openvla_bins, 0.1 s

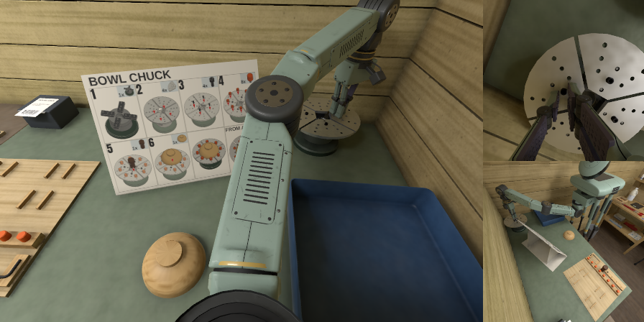R 297 -156 662, -1 71 70, -91 29 -30, 13. Base. Head -2 45. Camera 1331, 0 -71 -71

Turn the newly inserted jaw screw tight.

128 128 128 128 128 128 50 128 128 128 128 128
